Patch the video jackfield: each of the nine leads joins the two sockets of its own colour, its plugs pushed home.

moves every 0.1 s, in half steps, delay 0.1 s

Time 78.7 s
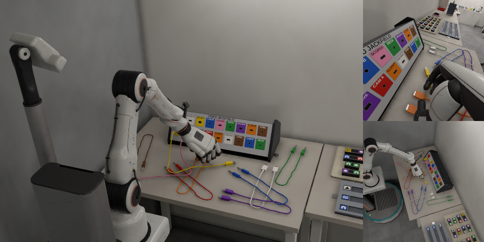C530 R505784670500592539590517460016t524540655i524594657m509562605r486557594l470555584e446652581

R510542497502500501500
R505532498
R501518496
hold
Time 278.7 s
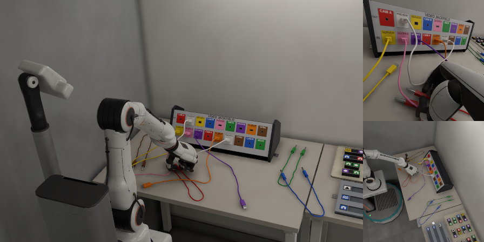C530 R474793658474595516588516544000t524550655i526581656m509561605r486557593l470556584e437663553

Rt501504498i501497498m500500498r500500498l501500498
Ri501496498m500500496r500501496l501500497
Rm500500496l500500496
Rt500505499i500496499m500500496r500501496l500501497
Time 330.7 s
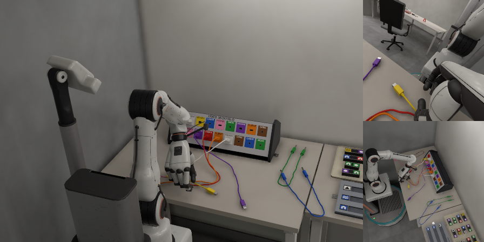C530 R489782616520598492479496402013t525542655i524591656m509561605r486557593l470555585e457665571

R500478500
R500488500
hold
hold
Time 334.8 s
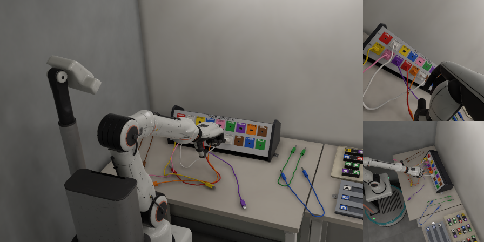C530 R510765652518596523553471580013t525542654i524591656m509561605r486557593l470555585e441665529

hold
hold
hold
hold
hold
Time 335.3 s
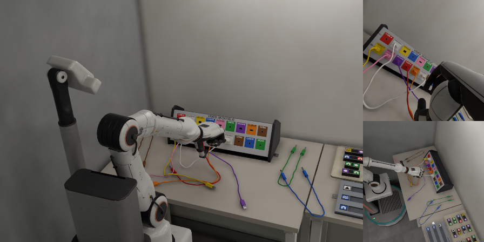C530 R511765652518596523552471580013t525542654i524591656m509561605r486557593l470555585e441664530

R499498496503496499500
R501498492503494497500
R506494494506494496500
R506494496506492496500
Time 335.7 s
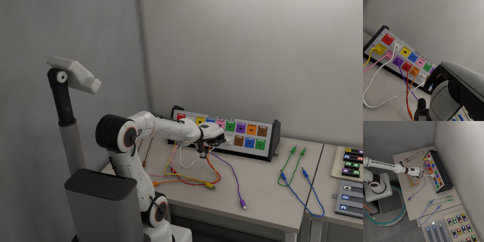C530 R511765652519595525550469581013t525542654i524591656m509561605r486557593l470555585e440665529

R499500496503490499500
R496506492499490502500e495498502
R499506491500490500500
R497500490501490498500
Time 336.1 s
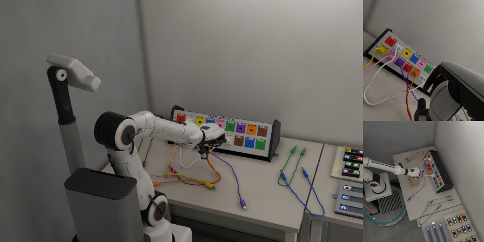C530 R511766651518594528544467584013t525542654i524591656m509561605r486557593l470555585e439663530

R500492494503488497500
R501500492502474494500
R500500487501456492500
R497504480496442492500
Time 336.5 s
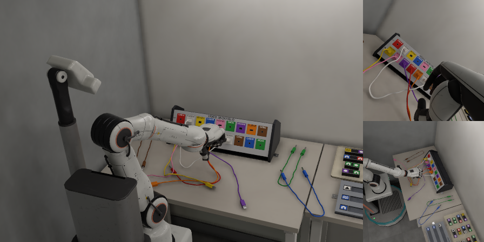C530 R511765649517593532528464589013t525542654i524591656m509561605r486557593l470555585e437665530

R494510475489434496500
R495514473480428497500
R497516473473428499500
R498516476470430502500
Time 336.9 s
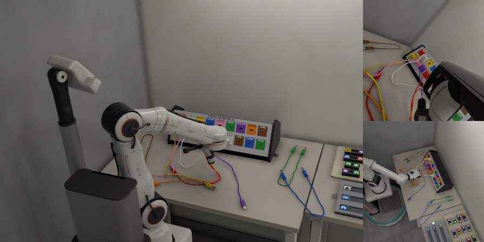C530 R509767644507596529479473594013t525542654i524591656m509561605r486557593l470555585e443663541

R498516476470430502500
R498518480470430500500
R497518484473432499500
R495518485473432499500
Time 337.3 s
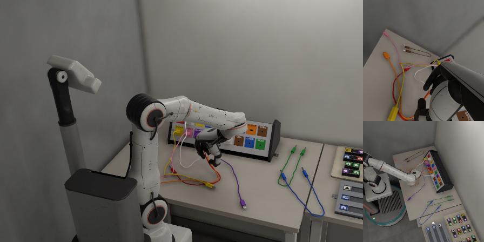C530 R508771638498600508433493574013t525542654i524591656m509561605r486557593l470555585e460663554

R494518487475432498500
R493518489475432498500
R493518489475436498500
R493518489475438500500
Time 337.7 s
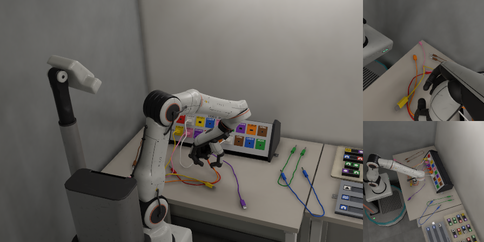C530 R506775633503599487404506526013t525542654i524591656m509561605r486557593l470555585e473668570

R493520491474436501500
R492520493474438501500
R492518493474442501500
R494516494476448502500
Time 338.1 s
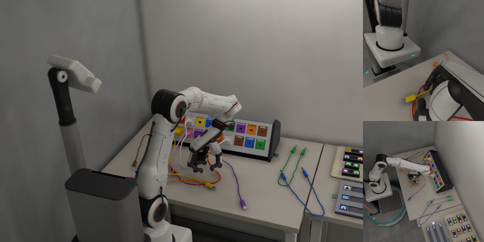C530 R506779631511596473402507484013t525542654i524591656m509561605r486557593l470555585e476672581

R494514494480456503500
R495510496484468503500
R497506497489480500500
R499502497494488500500
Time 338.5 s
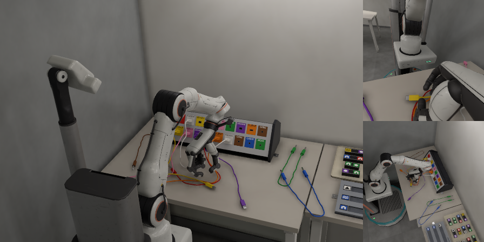C530 R505782629520591464411501454013t525542654i524591656m509561605r486557593l470555585e476678592

hold
hold
R500504487506486494500
R502510477511472487500
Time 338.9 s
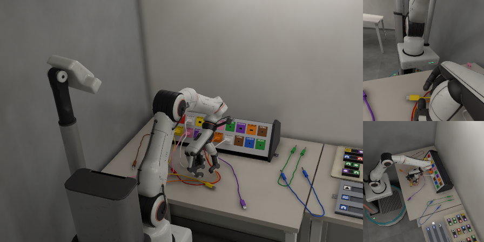C530 R506782628524591466415502448013t525542654i524591656m509561605r486557593l470555585e474677591

R500516470514460484500
R503524467515454482500
R502532477511466487500
R501538490506484494500
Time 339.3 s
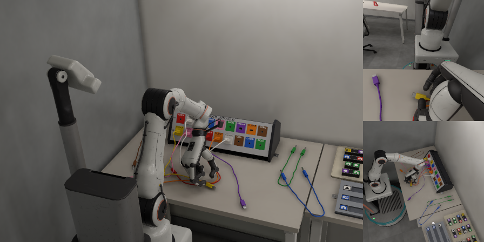C530 R507788624542589483434517427013t525542654i524591656m509561605r486557593l470555585e466671583

R501530498
R499516497
hold
Ri500500501
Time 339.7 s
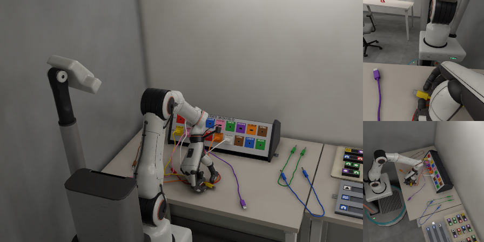C530 R507792623543589485435518426012t525542654i525591656m509561605r486557593l470555585e466671584

hold
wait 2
R499498497501502504500t500503499i500498499m500500499r500500499l500500499
R496494492499502510500t501506498i501494498m500500496r500500496l500500497
R493488489497502516500t501510496i502490496m500500495r500500496l501500496
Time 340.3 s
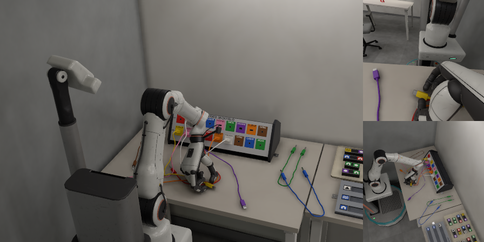C530 R507792623541590484434517427011t525543654i525590656m509561605r486557593l470555585e467671584

R492484487495504520500t500509497m500500495r500500496l501501496
R492482487495504520500t499496502i499503502m500501504r500500504l500500503
R493486489497504516500t499495502i498505503m500500503r500500503l500500503
R494492492496502511500t499495503m500500503r500500503
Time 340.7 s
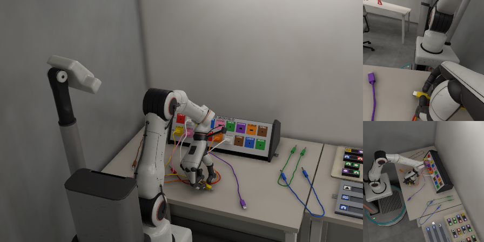C530 R504789620527594481431505428004t525548653i526585655m509561602r486557592l470555583e469671583

R498496495t500499501i500501501m500500502r500500501l500500501
hold
Rr500500501
hold
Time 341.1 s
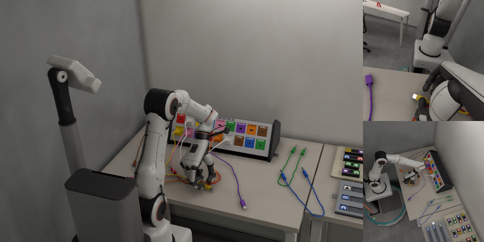C530 R504788620523595479431501428008t524545655i525588657m509561605r486557593l469555584e470672584

hold
Rt500502500i500498500
Rt500505500i500495500
Ri500495500
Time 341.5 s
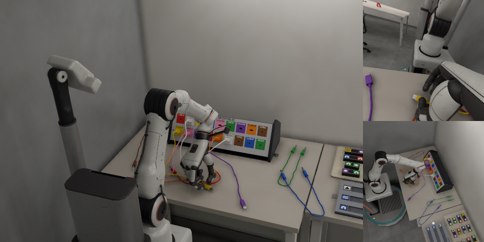C530 R504788620523595479431501428006t524547655i525587657m509561605r486557594l469555585e470672584

Rt500504500i501495500
Ri501495500
Rt500503500i501495500
Rt500503500i500495500
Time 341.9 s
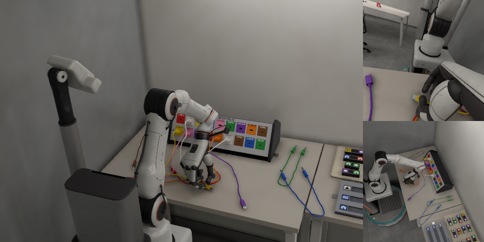C530 R504788620523595479431501428000t524551655i526581657m509561605r486557594l469555585e470672584

Rt500504500i500494500
Rt500504500
Rt500504500
Rt500504499
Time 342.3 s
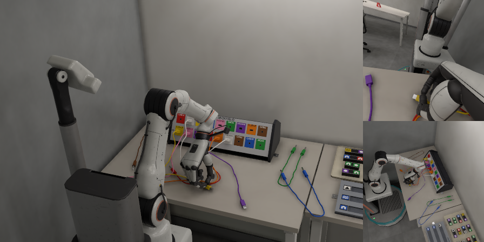C530 R504788620523595479431501428000t524556655i526575658m509561605r486557594l469555585e470672584

Rt500502498i501496498r500500499
Rm500500497r500501497l501501497
Rm500500496r500500496l501501496
Rm500500495r500500496
